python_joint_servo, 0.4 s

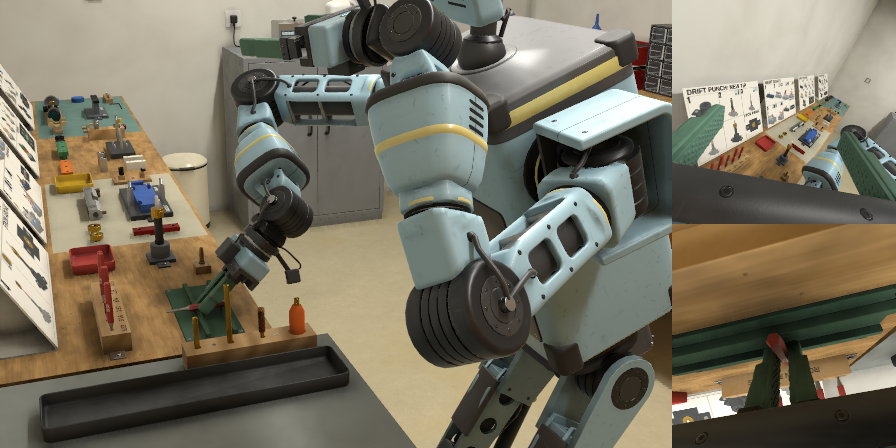R joints 113 44 -122 129 21 -72 -73, 487 -186 21, 71 1 -71, -1 100 0, 10. L joints 94 33 -22 131 -107 68 37, 415 66 494, 50 -86 -7, -85 -51 15, 110. Torso joints 444. Base. Camera 710 1072 618, -32 -88 -34, -94 34 0
right.servo_j([1.966, 0.763, -2.131, 2.247, 0.365, -1.258, -1.267])
right.gripper.move(0.010)
left.servo_j([1.642, 0.570, -0.387, 2.287, -1.864, 1.184, 0.646])
left.gripper.move(0.110)
torso.move(0.444)
base.move(0.000, 0.000, 0.000)

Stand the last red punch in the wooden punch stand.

right.servo_j([1.983, 0.837, -2.004, 2.292, 0.476, -1.280, -1.113])
right.gripper.move(0.000)
left.servo_j([1.642, 0.569, -0.388, 2.286, -1.865, 1.184, 0.647])
